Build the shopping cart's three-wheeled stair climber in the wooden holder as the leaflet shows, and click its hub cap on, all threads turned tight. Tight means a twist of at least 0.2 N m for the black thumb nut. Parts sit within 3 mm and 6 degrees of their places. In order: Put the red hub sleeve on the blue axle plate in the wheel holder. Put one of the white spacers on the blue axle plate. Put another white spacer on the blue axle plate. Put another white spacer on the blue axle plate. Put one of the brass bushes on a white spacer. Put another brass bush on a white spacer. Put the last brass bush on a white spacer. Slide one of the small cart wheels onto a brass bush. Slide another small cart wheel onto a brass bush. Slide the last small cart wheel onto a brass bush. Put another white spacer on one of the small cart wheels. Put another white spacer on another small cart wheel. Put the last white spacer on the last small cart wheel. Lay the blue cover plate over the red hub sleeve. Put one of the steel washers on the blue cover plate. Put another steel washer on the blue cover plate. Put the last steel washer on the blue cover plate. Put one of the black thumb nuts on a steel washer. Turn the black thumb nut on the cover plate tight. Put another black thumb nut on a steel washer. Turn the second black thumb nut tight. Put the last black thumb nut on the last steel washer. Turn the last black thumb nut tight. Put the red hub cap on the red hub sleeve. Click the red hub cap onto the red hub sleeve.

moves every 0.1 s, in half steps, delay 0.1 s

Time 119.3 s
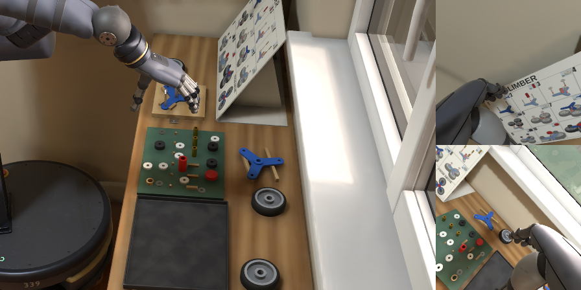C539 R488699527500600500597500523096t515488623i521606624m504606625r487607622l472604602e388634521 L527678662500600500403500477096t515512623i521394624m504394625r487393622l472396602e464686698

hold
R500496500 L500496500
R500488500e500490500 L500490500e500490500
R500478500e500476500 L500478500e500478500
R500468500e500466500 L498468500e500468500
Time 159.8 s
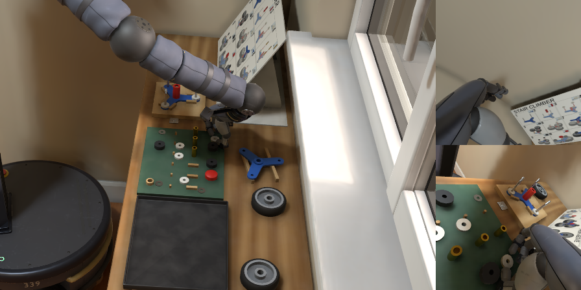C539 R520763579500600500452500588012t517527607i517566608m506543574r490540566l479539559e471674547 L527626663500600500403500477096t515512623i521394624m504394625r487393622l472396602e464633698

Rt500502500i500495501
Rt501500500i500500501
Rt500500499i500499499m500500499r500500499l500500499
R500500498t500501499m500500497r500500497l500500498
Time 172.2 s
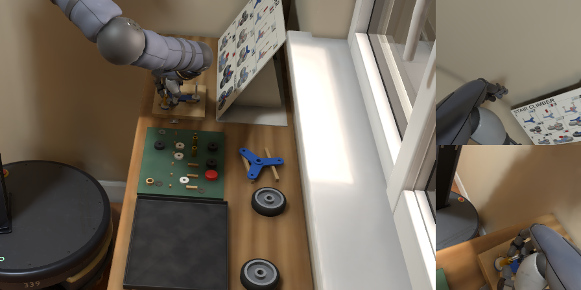C539 R487756610498600502445497583009t517528607i518562608m507544567r490541560l478540554e466669535 L527626662500600500403500477096t515512623i521394624m504394625r487393622l472396602e464633698

Rm500500505r500500502l501499503
Rr500500502
R500486500r500500502l500500502
R500462500r500500502
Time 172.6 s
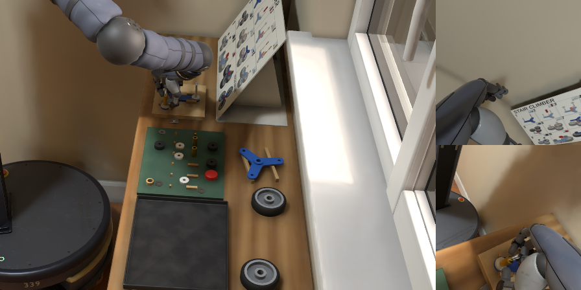C539 R487756610498600502445497583013t517527606i518566608m507544573r490541563l479539558e466669535 L527626662500600500403500477096t515512623i521394624m504394625r487393622l472396602e464633698

R506446487m500500501r500500502
R518446467
R526460452r500499501
R526484454498500500500r500499501
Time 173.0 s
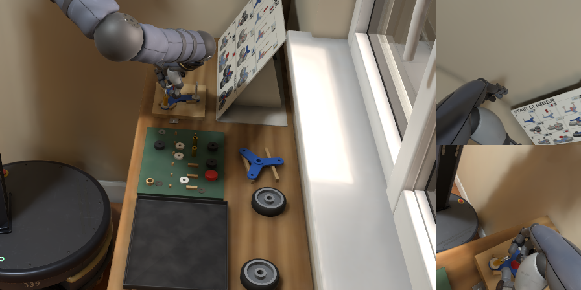C539 R489746606498600502445498583013t517527606i518566608m507544574r490541565l478539559e465664531 L527626662500600500403500477096t515512623i521394624m504394625r487393622l472396602e464633698

R523502461e497488490
R519508465500500498500
R526512454
R533518435
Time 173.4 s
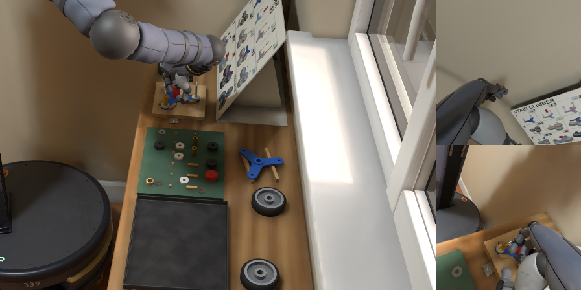C539 R494745597499600501445498583013t517527606i518566608m507544574r490540566l478539559e464661528 L527626662500600500403500477096t515512623i521394624m504394625r487393622l472396602e464633698

R541524420498500498500
R545526415
R542522424e503504506
R536518439e507502509
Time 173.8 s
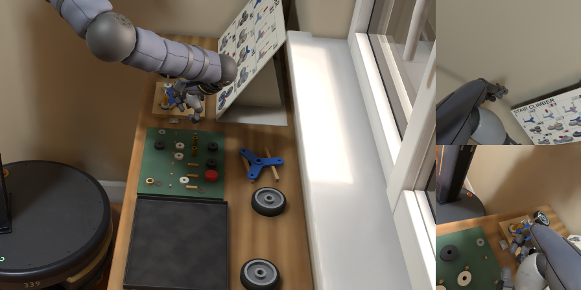C539 R502749582499600501445499583013t517527606i518566608m507544574r490540566l478539559e462662527 L527626662500600500403500477096t515512623i521394624m504394625r487393622l472396602e464633698

R525510460498500498500
R508506483
hold
hold
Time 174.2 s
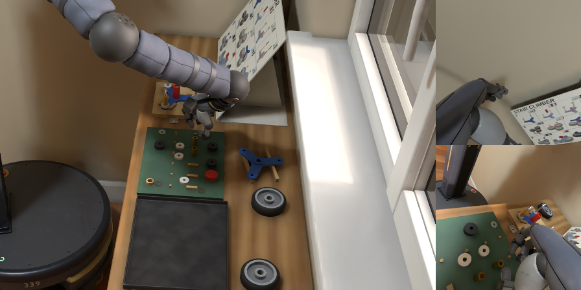C539 R508752572500600500445500583013t517527606i518566608m507544574r490540566l478539559e463663528 L528626662500600500403500477096t515512623i521394624m504394625r487393622l472396602e464633698

R500500500
R500510500
R502528502
R500538502
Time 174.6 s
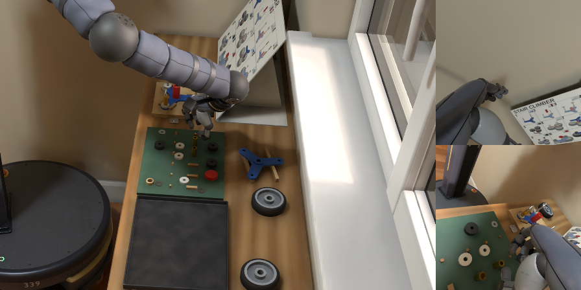C539 R508753572500600500445500583013t517527606i518566608m507544574r490540566l478539559e463663529 L527626662500600500403500477096t515512623i521394624m504394625r487393622l472396602e464633698

R500534500
R498524500
hold
hold
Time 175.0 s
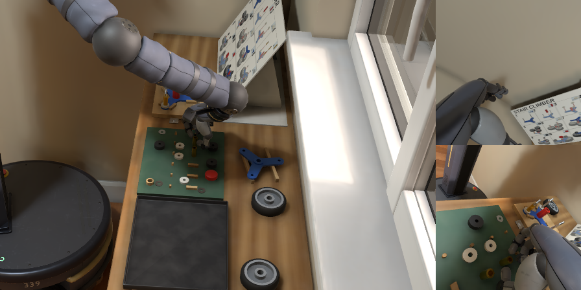C539 R508760572500600500445500583013t517527606i518566608m507544574r490540566l478539559e464667532 L527626662500600500403500477096t515512623i521394624m504394625r487393622l472396602e464633698

hold
hold
Rt500504500i500496500
Rt500505500i500495500
Ri500495500
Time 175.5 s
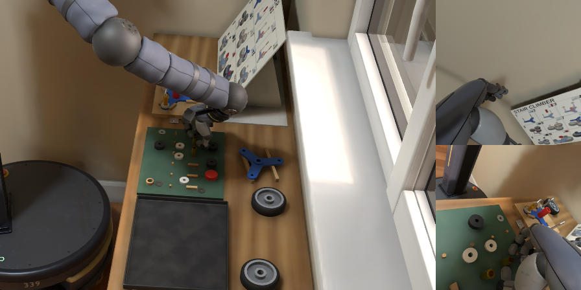C539 R507760572500600500445500583010t517529606i518564608m507544574r490540566l478539559e464668532 L527626662500600500403500477096t515512623i521394624m504394625r487393622l472396602e464633698

R500500500t500503500i500495500
Ri501495500
R500500500t500502500i501495500
Rt500503500i501495500
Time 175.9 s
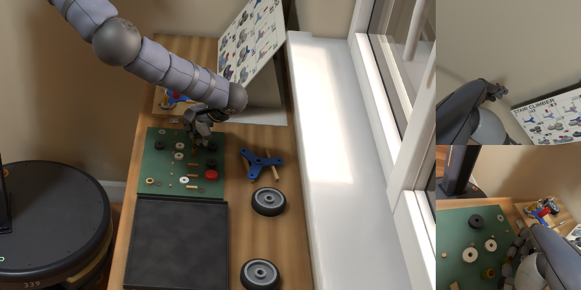C539 R508760572500600500445500583003t517533607i518558608m507544574r490540566l478539559e464668532 L527626662500600500403500477096t515512623i521394624m504394625r487393622l472396602e464633698

Rt500499499i500499499
Rt500501498i500498498m500500498r500500499l501500499
Rt501502498m500500497r500500497l501500497
R500498500t501503499i500497499m500500497
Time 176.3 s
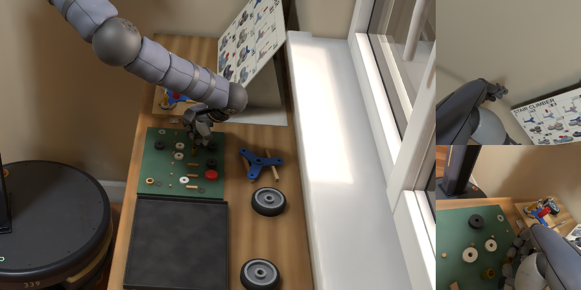C539 R508760572500600500445500583002t517533606i519557608m507544573r490540565l479539559e464668532 L527626662500600500403500477096t515512623i521394624m504394625r487393622l472396602e464633698

R500486500m500500497r500500497l501500497
R501470504m500500497r500500497l500501498
R500460528m500500497
R500456559i501496498m500500497r500501498l500501499
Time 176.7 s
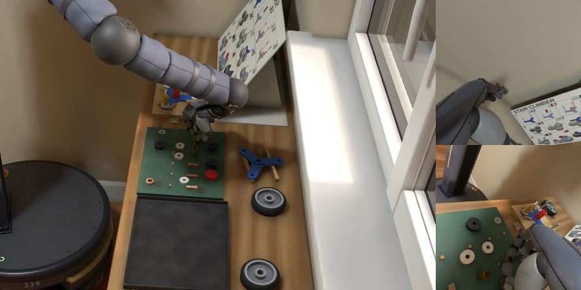C539 R508756573500600500445500583001t518534606i518557608m507544569r490540561l479539555e464666531 L527626662500600500403500477096t515512623i521394624m504394625r487393622l472396602e464633698

R500458585e518484512
R499464599e526490525
R498470605e529496532
R499470607e529500538
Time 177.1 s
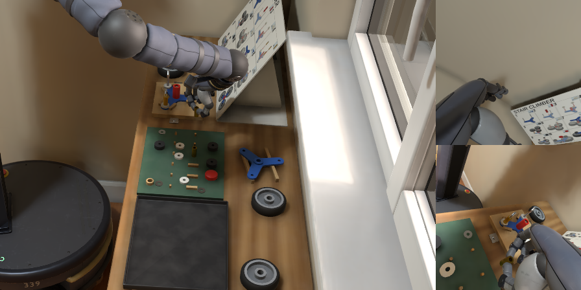C539 R508748591500600499445500583001t518534606i519556608m507544567r490541560l479540554e467663533 L527626662500600500403500477096t515512623i521394624m504394625r487393622l472396602e464633698

R500468605e530500542
R500468601502500500500e528500545
R498474587e526500543
R499480569
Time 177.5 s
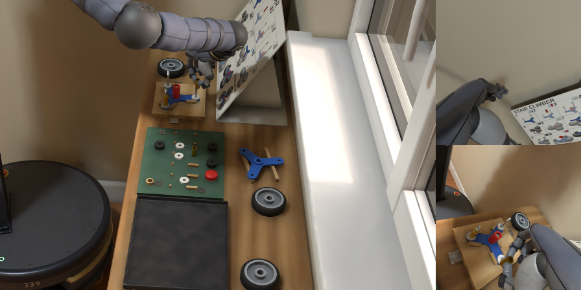C539 R508741613500600500445500583001t518534606i519556608m507544567r490541560l479540554e474663542 L527626662500600500403500477096t515512623i521394624m504394625r487393622l472396602e464633698

R499490538
hold
hold
hold
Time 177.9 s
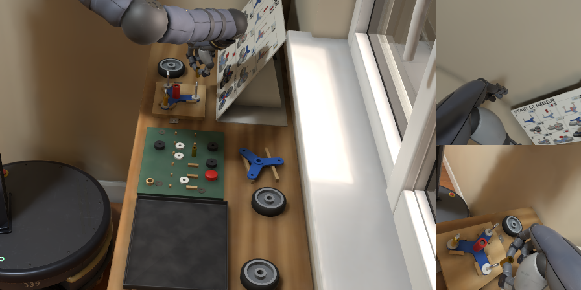C539 R507739620500600500445500583001t518534606i519556608m507544567r490541560l479540554e476663547 L527626662500600500403500477096t515512623i521394624m504394625r487393622l472396602e464633698

hold
hold
R500514502501500504500
R500526502503500508500
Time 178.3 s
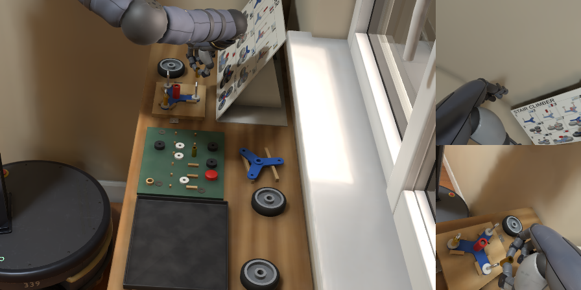C539 R508740620500600500445500583001t518534606i519556608m507544567r490541560l479540554e476663547 L527626662500600500403500477096t515512623i521394624m504394625r487393622l472396602e464633698

R498526502503500508500
R500522500
R500526500
R498534500
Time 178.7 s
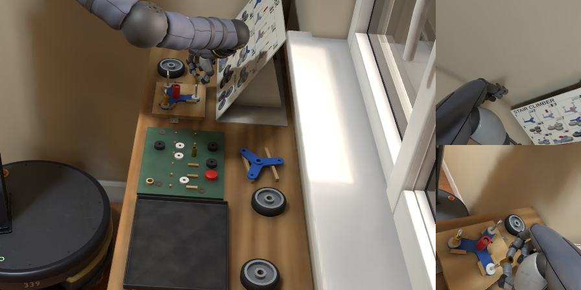C539 R508745621495600502445496583001t518534606i519556608m507544567r490541560l479540554e476667550 L528626662500600500403500477096t515512623i521394624m504394625r487393622l472396602e464633698

R498540500
R500540500
R500532500
R500522502
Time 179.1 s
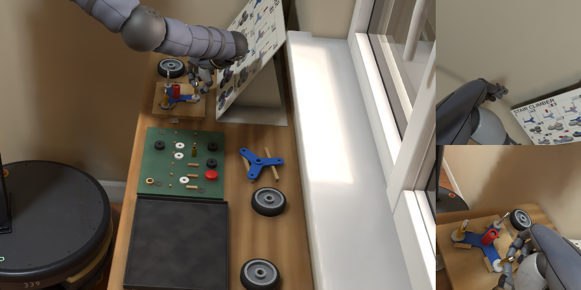C539 R507754621495600502445496583001t518534606i519556608m507544567r490541560l479540554e475671553 L527626662500600500403500477096t515512623i521394624m504394625r487393622l472396602e464633698

R500512500
hold
hold
hold
Rt500501500i500498499
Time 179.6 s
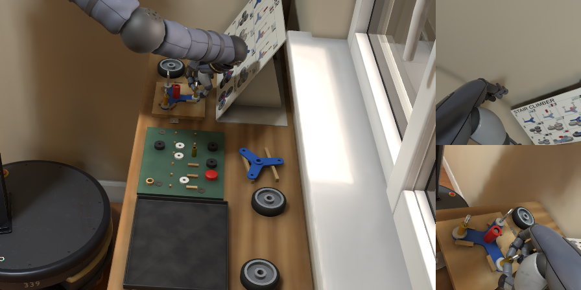C539 R507756621496600502445496583001t518534606i519556608m507544567r490541560l479540554e475673555 L527626662500600500403500477096t515512623i521394624m504394625r487393622l472396602e464633698

Rt499500500i500499500
Rt500498500i500502500
Rt500497501i500503500
Rt501496500i500504500
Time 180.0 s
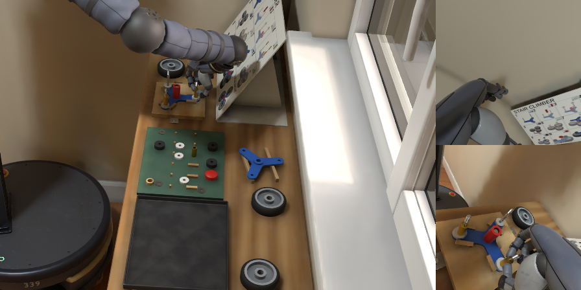C539 R507756621496600502445496583003t517533606i519558608m507544567r490541560l479540554e475673554 L527626662500600500403500477096t515512623i521394624m504394625r487393622l472396602e464633698

Rt500493500i499508500m500500502r500500502l500500501
Rt500496499m500499504l500500502
Rm500499505
Rm499500505r500500502l500500502
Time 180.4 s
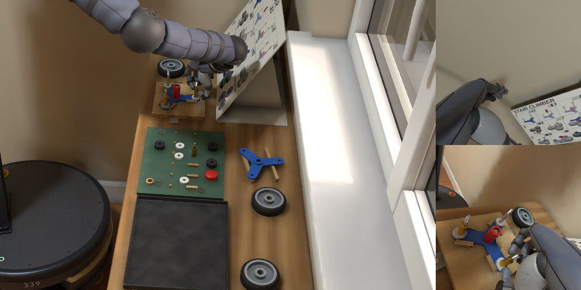C539 R507756621496600502445496583012t518527606i518565608m507543570r490541562l478540556e475673554 L527626662500600500403500477096t515512623i521394624m504394625r487393622l472396602e464633698

Rr500500502
R500484500r500500502l500500502
R500460500m500500501r500500502e508474483
R500444484r500500502
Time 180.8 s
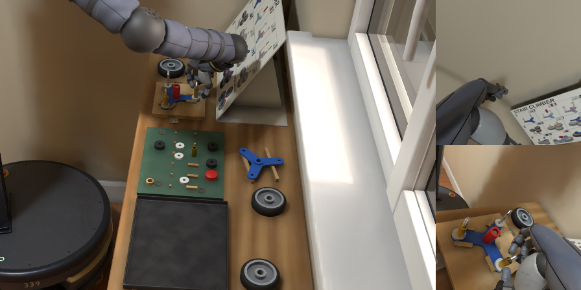C539 R507754621496600502445496583013t518527606i518566608m506544574r490541564l478540558e475672554 L527626662500600500403500477096t515512623i521394624m504394625r487393622l472396602e464633698

R500446456i500500499
R500466427498500498500l501499501
R499492407
R498510399500500498500e472488445
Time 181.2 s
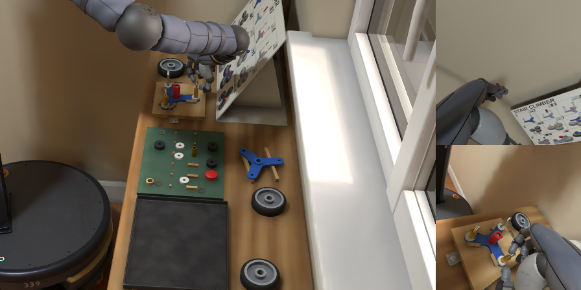C539 R507744610497600501445498583013t518527606i518566607m506543574r490541566l479539559e474666544 L527626662500600500403500477096t515512623i521394624m504394625r487393622l472396602e464633698

R500516397e471488451
R500518397500500498500e472490457
R500518397
R500516397498500498500
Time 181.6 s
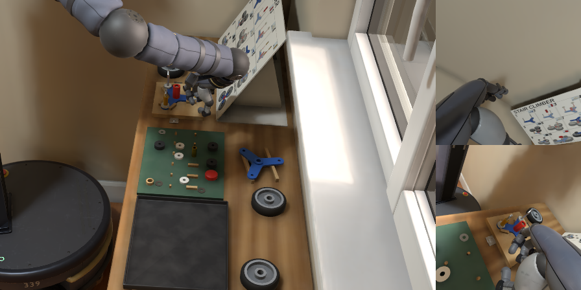C539 R507748588498600501445498583013t518527606i518566607m506543574r490541566l479539559e468663533 L527626662500600500403500477096t515512623i521394624m504394625r487393622l472396602e464633698

R500516399
R499516407498500498500
R500512423
R499508450500500498500
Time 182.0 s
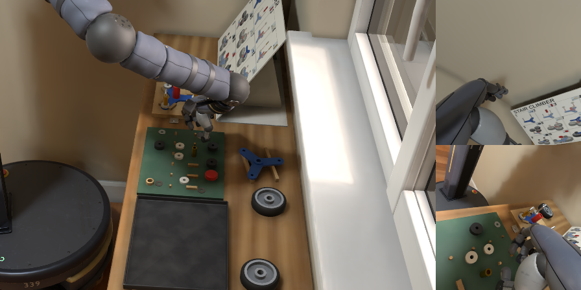C539 R507751567499600500445500584013t518527606i518566607m506543574r490541566l479539559e462663527 L527626662500600500403500477096t515512623i521394624m504394625r487393622l472396602e464633698

R499504478
hold
hold
hold
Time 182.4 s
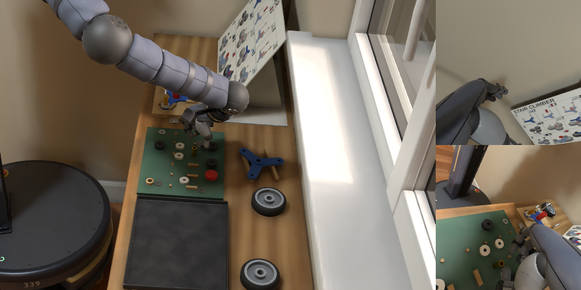C539 R507752562500600500445500584013t518527606i518566607m506543574r490541566l479539559e461663526 L527626662500600500403500477096t515512623i521394624m504394625r487393622l472396602e464633698

hold
R500500502
hold
R500498502
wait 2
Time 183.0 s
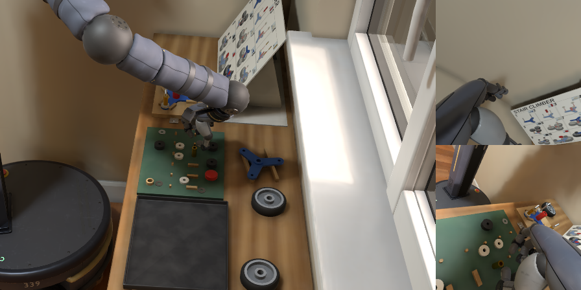C539 R507752562500600500445500584013t518527606i518566607m506543574r490541566l479539559e461663526 L527626662500600500403500477096t515512623i521394624m504394625r487393622l472396602e464633698

R500518500e507504509
R500536500
R500540500
R500532500
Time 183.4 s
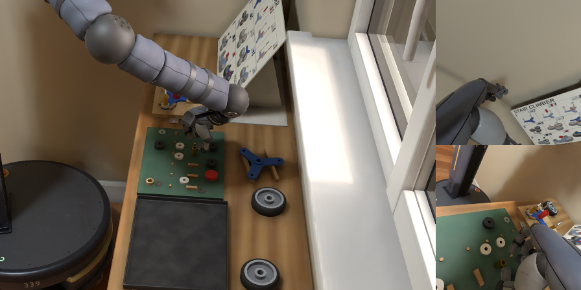C539 R507756563500600500445500584013t518527606i518566607m506543574r490541566l479539559e462664528 L527626662500600500403500477096t515512623i521394624m504394625r487393622l472396602e464633698

R500518500
hold
hold
hold
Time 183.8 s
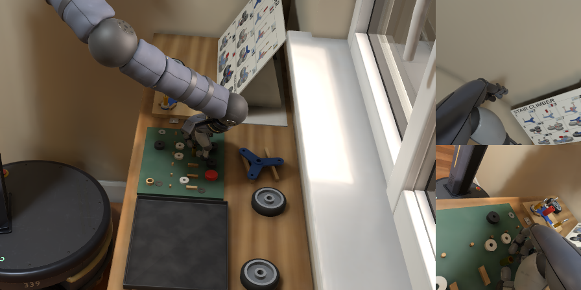C539 R507760562500600500445500584013t518527606i518566607m506543574r490541566l479539559e463667530 L527626662500600500403500477096t515512623i521394624m504394625r487393622l472396602e464633698

hold
hold
Rt500505500i500495500
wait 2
Ri501495500
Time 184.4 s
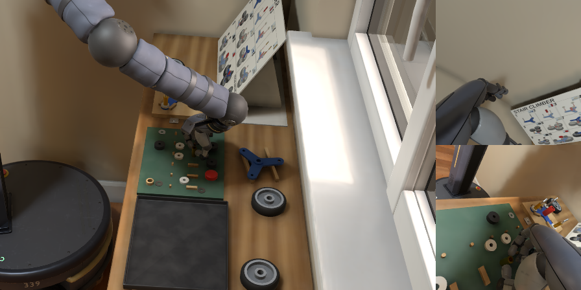C539 R507760562500600500445500584007t518531606i518562608m506543574r490541566l479539559e462667530 L527626662500600500403500477096t515512623i521394624m504394625r487393622l472396602e464633698

Rt500502500
Ri501495500
Rt500503500i500495500
Rt500503500i500495500
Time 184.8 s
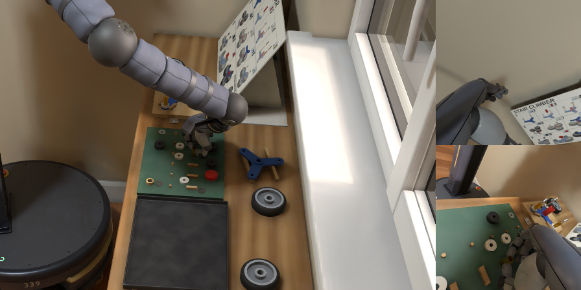C539 R507760562500600500445500584002t518533606i519558608m506543574r490541566l479539559e462667530 L527626662500600500403500477096t515512623i521394624m504394625r487393622l472396602e464633698

Rt500501499i500499499
Rt500502499i500498498m500500497r500500497l500500498
R500494500
R500482500t501504499i501496499m500500497r500500497l500500497
